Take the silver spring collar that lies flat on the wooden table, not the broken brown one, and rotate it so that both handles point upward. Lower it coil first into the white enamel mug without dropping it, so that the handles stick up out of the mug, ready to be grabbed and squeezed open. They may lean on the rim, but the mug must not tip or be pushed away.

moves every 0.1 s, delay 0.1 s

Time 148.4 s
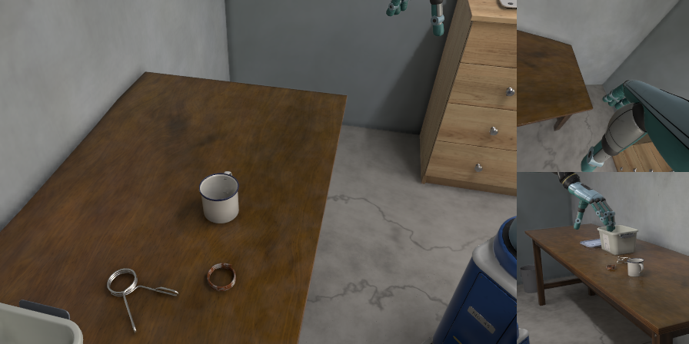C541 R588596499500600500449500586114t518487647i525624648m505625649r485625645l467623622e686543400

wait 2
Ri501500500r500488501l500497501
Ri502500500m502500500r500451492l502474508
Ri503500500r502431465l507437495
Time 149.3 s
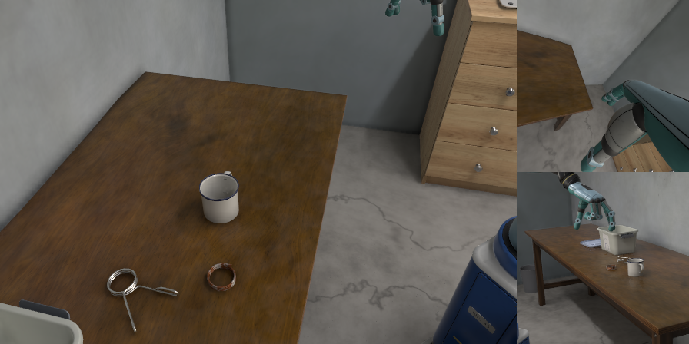C541 R588596499500600500449500586114t518487647i528624648m507625649r488547586l475545589e686543400

Ri500499500r500500498l500501494
R494500495500499500500t500503501i500494501m500496500l501501496
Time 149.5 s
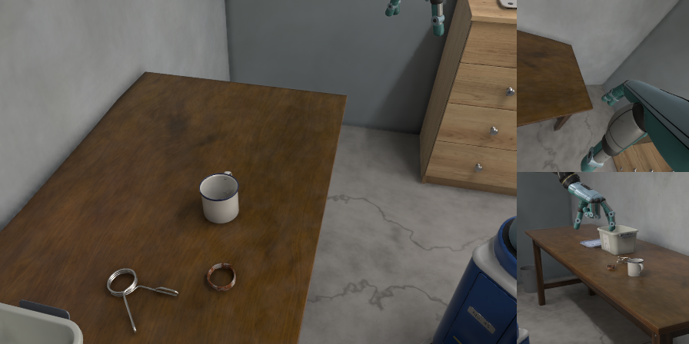C541 R588596499500600500449500586114t518487647i528624648m507625649r488548579l474545575e686543400

R486500486500497500500t500507501i500491501m500493500
R474500475501494500500t500510501i500489500m500490500
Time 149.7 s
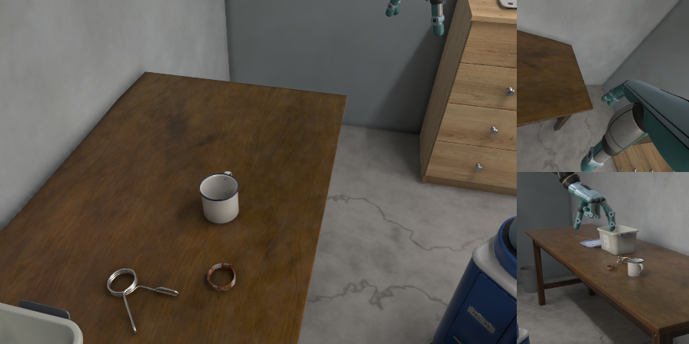C541 R588596498500600500449500586114t518488647i528621649m507624649r488548579l474546572e686543400

R465501466501492500500t500511500i500490500m500490500
R458502460501491500500t500510500i500490500m500489500
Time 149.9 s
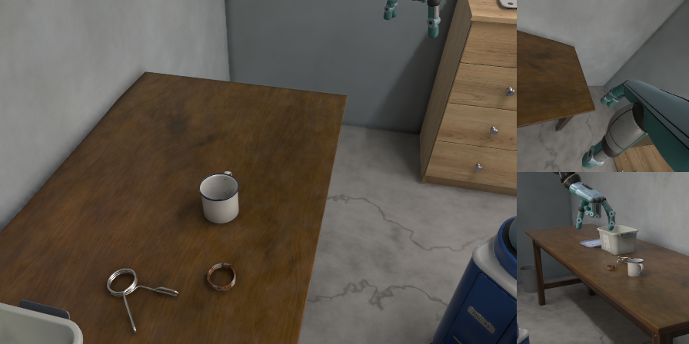C541 R584596495500600500447500585103t518495648i528613650m507617649r488548578l475546571e687543401

R453503455501490500500t500510500i500490500m500489500
R451503452501489500500t500510500i500490500m500489500
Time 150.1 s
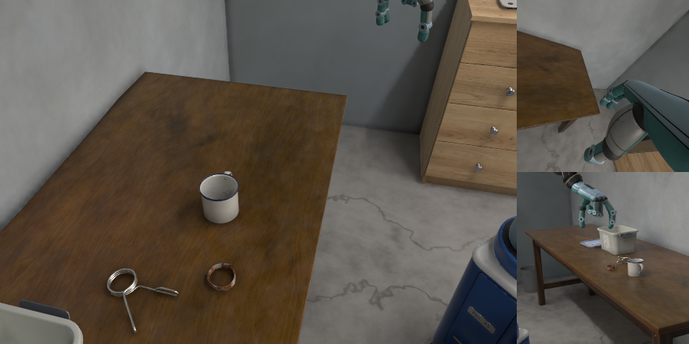C541 R577597489500600502442499582090t518501648i528607649m507610649r488548578l475546571e688543404

R450504451501489500500t500511500i500490500m500490500
R450505451501489500500t500510500i500490500m500490500
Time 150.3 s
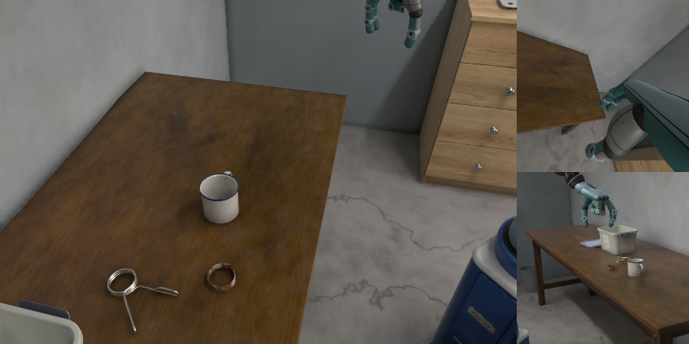C541 R569597481501600503438498578076t518508648i528600649m507603649r488548578l475546571e687542408

R449506451501489500500t500510500i500495500m500494500
R449507451501489500500t500503500i500496500m500495500
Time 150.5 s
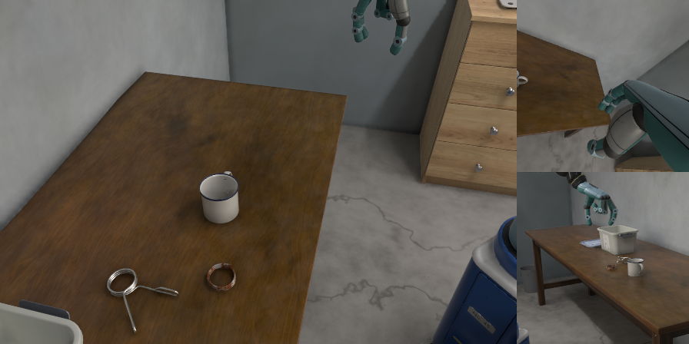C541 R560598473501600504433498574063t518514648i528594649m507597649r488548578l475546571e685542412

R450508451501489500500t500502500m501496500
R450509451501488500500t500499500i500499500m500499500
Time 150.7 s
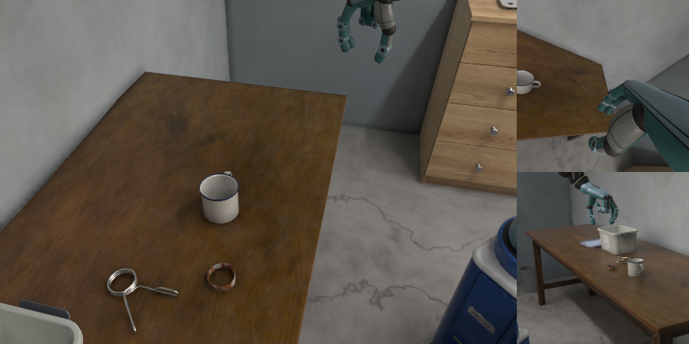C541 R551599464501600505428497569056t518519648i528591649m507593649r488548578l475546571e681541415

R450510451500488500500t500510499i500494499m500495499r500500499l500500499
R450511451500488500500t500501500i500499500m500499500r500501500l500500501
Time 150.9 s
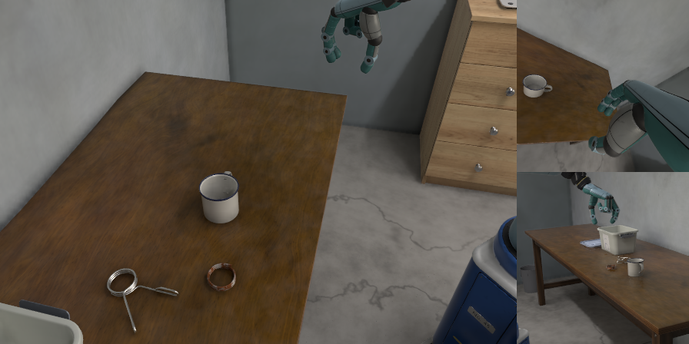C541 R543600456501600506424497565054t518519648i528590649m508591649r488548578l475546571e676541418

R450512451500489500500t500503500i500499500m500498500l500500501
R450513451501489500500t500498500i500503500m500501500r500500501
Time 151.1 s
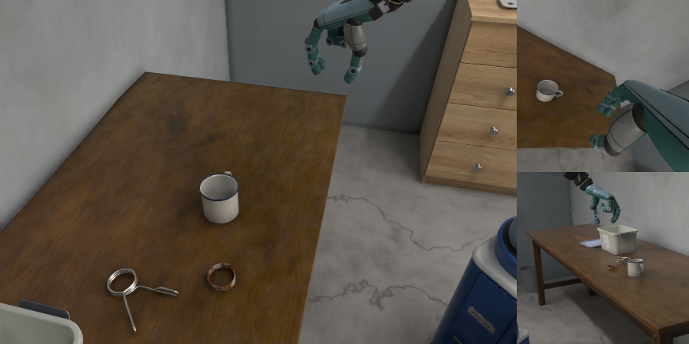C541 R534602448501600507419497559046t518524648i528587649m507589649r488548578l475546571e669540419

R450514452501488500500
R450515452501488500500
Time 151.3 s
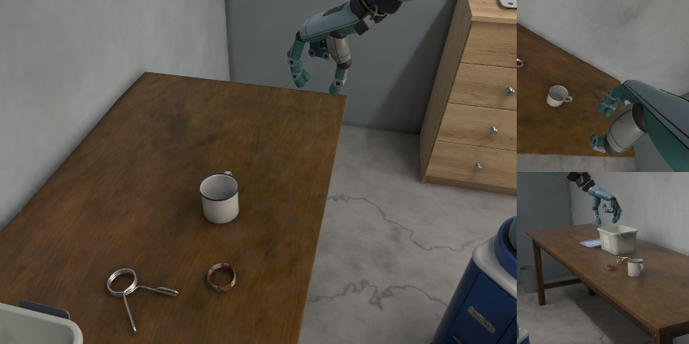C541 R526604440501600508416497554048t518523648i528588649m507589649r488548579l474546571e662540419

R450515452501488500500
R450516452501488500500
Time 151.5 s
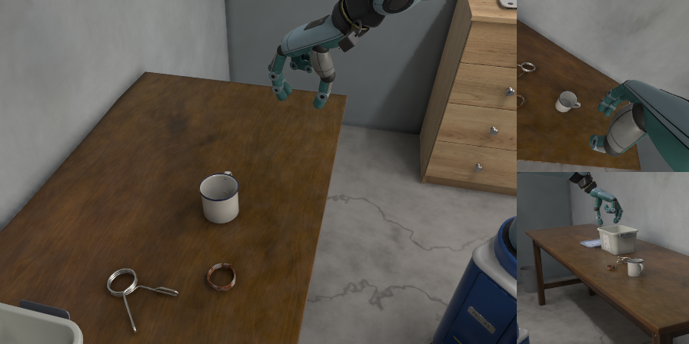C541 R517606432501600509412496548050t518522648i528590649m507590649r488548579l474546571e654541419

R451517453501487500500
R451519453501487500500
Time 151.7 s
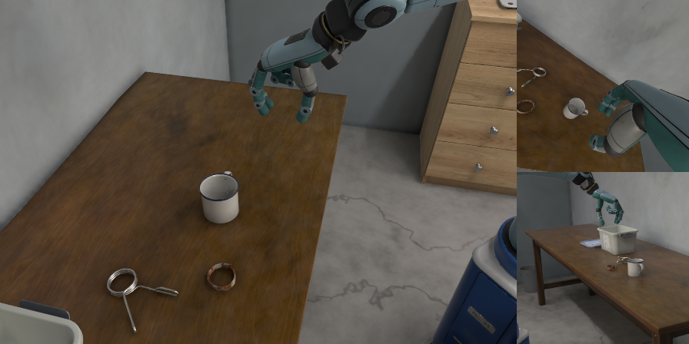C541 R509609423501599510409496541050t518522648i528590649m507590649r488548579l474546571e646542418

R451520453501487501500
R451522453501487501500
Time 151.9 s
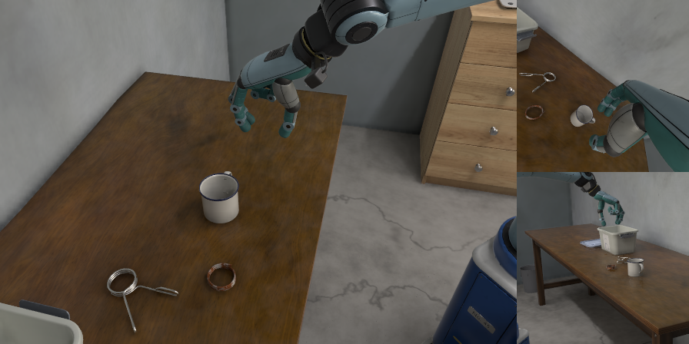C541 R500611415500599511406496534050t518522648i528590649m507590649r488548579l474546571e638544416

R452523454501487500500
R452524455501487500500
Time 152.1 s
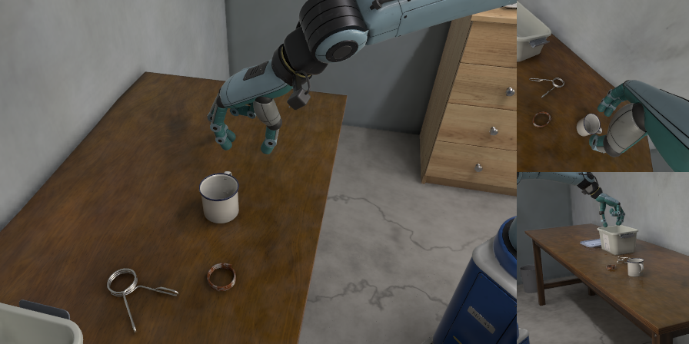C541 R492615407499599512404496527050t518522648i528590649m507590649r488548579l474546571e630546414

R452525456501486500500
R453527456501485500500
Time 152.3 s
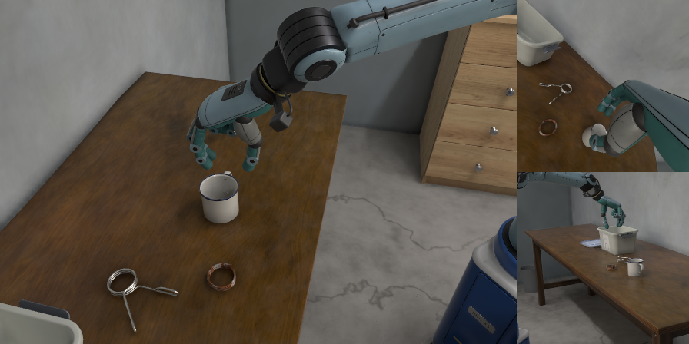C541 R484619400499599513402497520050t518522648i528590649m507590649r488548579l474546571e621549411

R453530456501485500500
R454532457502485500500
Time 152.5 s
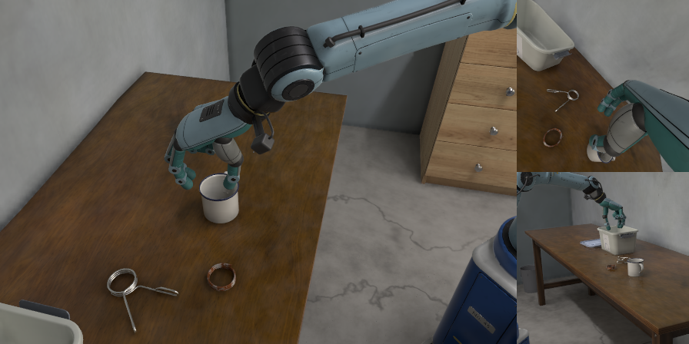C541 R476623392498599514401497511050t518522648i528590649m507590649r488548579l474546571e613553408

R454534458502485500500
R456536460502484500500
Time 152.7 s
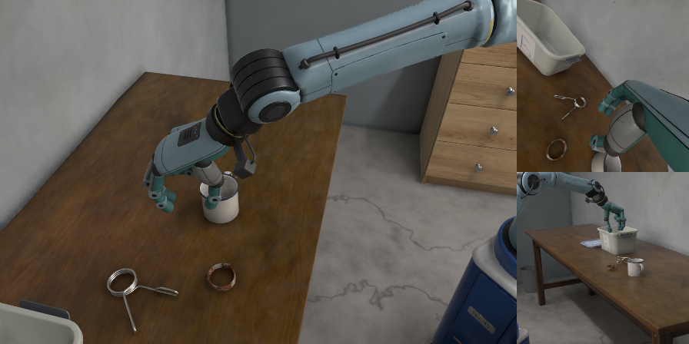C541 R468628384498599515400497502050t518522648i528590649m507590649r488548579l474546571e605557405

R457539460501483500500
R459543463502482500500
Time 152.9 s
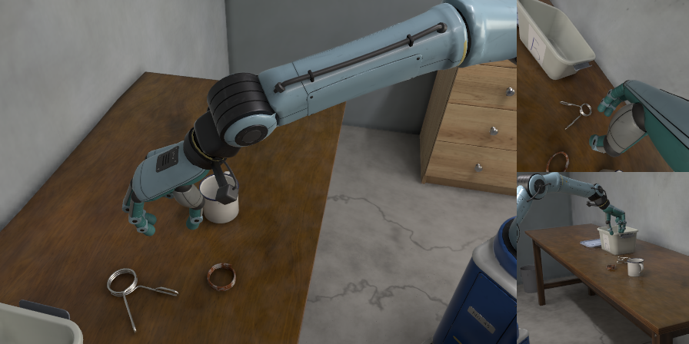C541 R460634377497599516400498493050t518522648i528590649m507590649r488548579l474546571e597563402

R461547466502481500500
R465547471502481500500
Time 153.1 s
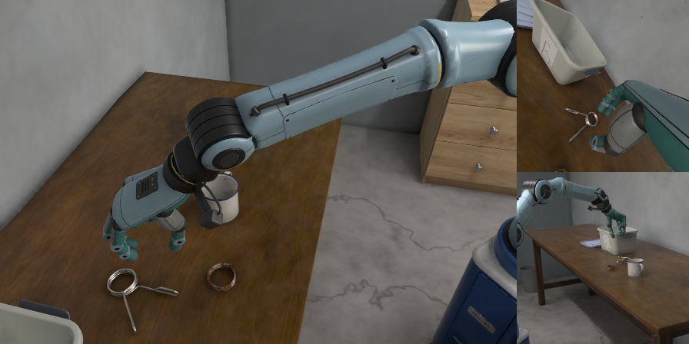C541 R453641371496598517402499483050t518522648i528590649m507590649r488548579l474546571e589569399

R470545476501482500500
R477540482501485500500
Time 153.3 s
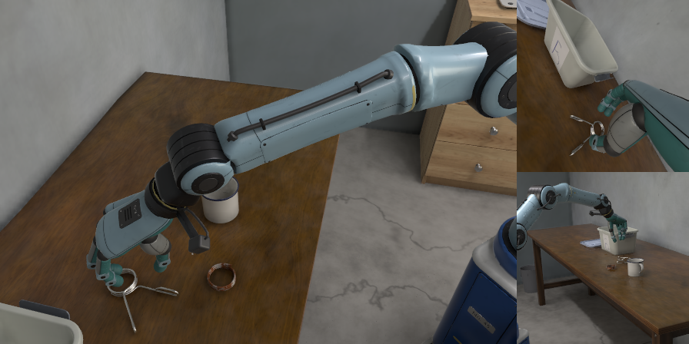C541 R447649365494598518404500472050t518522648i528590649m507590649r488548579l474546571e582576396

R484534488501488501500
R490523494501492501500
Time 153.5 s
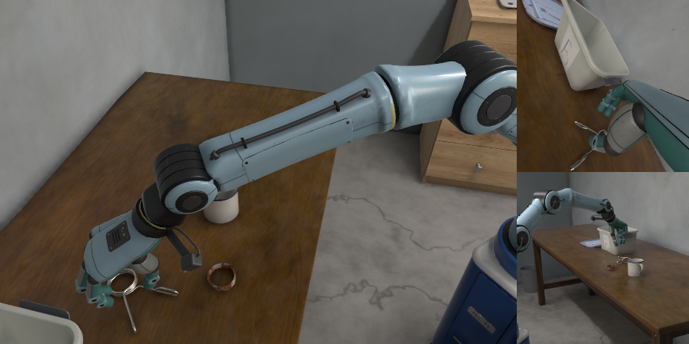C541 R443656361493598519407500463050t518522648i528590649m507590649r488548579l474546571e577582395

R495512498500495501500
hold
